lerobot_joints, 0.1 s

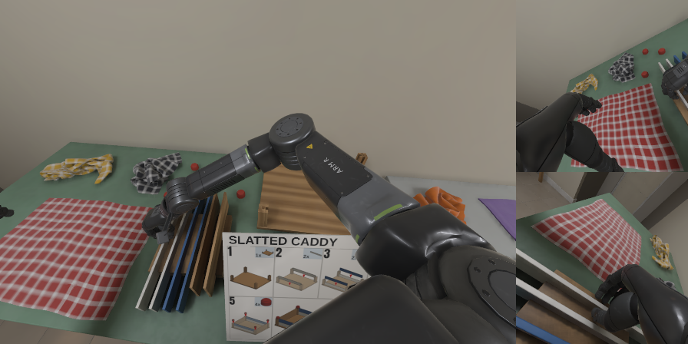R joints 86 8 -114 85 68 -30 30, 448 114 58, 0 0 -100, 47 88 0, 14, tips 15 32 124, 21 62 125, 4 62 125, -12 63 122, -28 65 109. L joints 77 82 -57 123 81 -76 31, 401 339 313, 0 0 -100, -98 17 0, 96, tips 15 12 123, 21 -106 124, 4 -106 125, -13 -107 122, -28 -104 102. Torso joints 393. Base. Head -25 45. Camera 66 -32 628, 64 -30 -71, -42 -91 0
{"right_j1.pos": 85.8, "right_j2.pos": 8.3, "right_j3.pos": -114.3, "right_j4.pos": 85.1, "right_j5.pos": 68.3, "right_j6.pos": -30.1, "right_j7.pos": 29.8, "right_grip.pos": 15, "right_thumb_x.pos": 14.9, "right_thumb_y.pos": 32.3, "right_thumb_z.pos": 124.4, "right_index_x.pos": 21.0, "right_index_y.pos": 61.6, "right_index_z.pos": 125.3, "right_middle_x.pos": 4.1, "right_middle_y.pos": 61.8, "right_middle_z.pos": 125.5, "right_ring_x.pos": -12.4, "right_ring_y.pos": 62.6, "right_ring_z.pos": 121.7, "right_little_x.pos": -27.8, "right_little_y.pos": 64.8, "right_little_z.pos": 109.2, "left_j1.pos": 77.3, "left_j2.pos": 82.3, "left_j3.pos": -56.8, "left_j4.pos": 123.0, "left_j5.pos": 80.7, "left_j6.pos": -76.1, "left_j7.pos": 31.0, "left_grip.pos": 100, "left_thumb_x.pos": 15.1, "left_thumb_y.pos": 12.0, "left_thumb_z.pos": 123.1, "left_index_x.pos": 21.1, "left_index_y.pos": -105.7, "left_index_z.pos": 124.2, "left_middle_x.pos": 4.0, "left_middle_y.pos": -106.2, "left_middle_z.pos": 125.3, "left_ring_x.pos": -12.5, "left_ring_y.pos": -106.9, "left_ring_z.pos": 121.6, "left_little_x.pos": -28.1, "left_little_y.pos": -104.4, "left_little_z.pos": 102.2, "t1.pos": 393.2, "forward.pos": 0.0, "left.pos": 0.0, "turn_left.pos": 0.0, "pan.pos": -25.1, "tilt.pos": 44.9}

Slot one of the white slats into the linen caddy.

{"right_j1.pos": 85.5, "right_j2.pos": 8.0, "right_j3.pos": -114.7, "right_j4.pos": 84.6, "right_j5.pos": 67.8, "right_j6.pos": -29.6, "right_j7.pos": 30.1, "right_grip.pos": 16, "right_thumb_x.pos": 14.6, "right_thumb_y.pos": 31.9, "right_thumb_z.pos": 124.5, "right_index_x.pos": 21.0, "right_index_y.pos": 61.8, "right_index_z.pos": 125.3, "right_middle_x.pos": 4.1, "right_middle_y.pos": 62.0, "right_middle_z.pos": 125.6, "right_ring_x.pos": -12.4, "right_ring_y.pos": 62.8, "right_ring_z.pos": 121.7, "right_little_x.pos": -27.8, "right_little_y.pos": 64.7, "right_little_z.pos": 109.2, "left_j1.pos": 77.3, "left_j2.pos": 82.3, "left_j3.pos": -56.8, "left_j4.pos": 123.0, "left_j5.pos": 80.7, "left_j6.pos": -76.0, "left_j7.pos": 31.0, "left_grip.pos": 100, "left_thumb_x.pos": 15.1, "left_thumb_y.pos": 12.0, "left_thumb_z.pos": 123.1, "left_index_x.pos": 21.1, "left_index_y.pos": -105.7, "left_index_z.pos": 124.2, "left_middle_x.pos": 4.0, "left_middle_y.pos": -106.2, "left_middle_z.pos": 125.3, "left_ring_x.pos": -12.5, "left_ring_y.pos": -106.9, "left_ring_z.pos": 121.6, "left_little_x.pos": -28.1, "left_little_y.pos": -104.4, "left_little_z.pos": 102.2, "t1.pos": 393.5, "forward.pos": 0.0, "left.pos": 0.0, "turn_left.pos": 0.0, "pan.pos": -25.1, "tilt.pos": 45.0}
